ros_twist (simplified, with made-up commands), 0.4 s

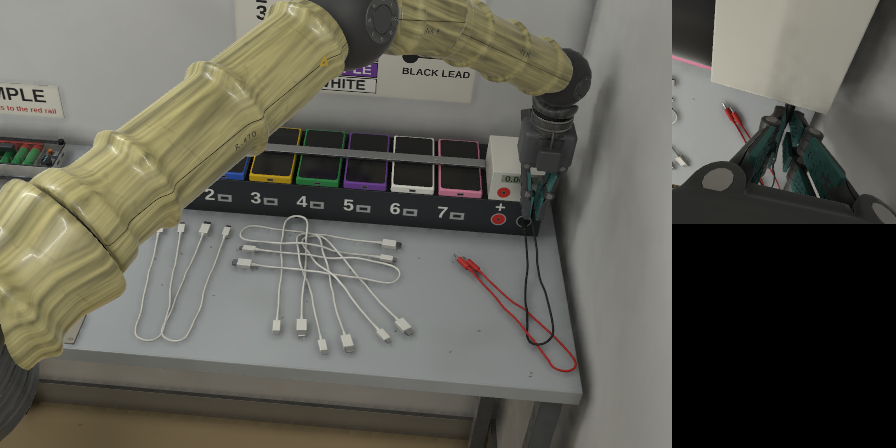R 921 -582 108, -4 -1 -100, 28 -96 0, 9. Base. Camera -232 -666 974, 72 27 -64, 37 -93 3

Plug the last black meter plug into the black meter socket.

twist: {linear: {x: 0.020, y: 0.007, z: 0.001}, angular: {x: 0.00, y: 0.00, z: 0.00}}
gripper: {position: 0.000}
cmd_vel: {linear: {x: 0.000, y: 0.000}, angular: {z: -0.002}}
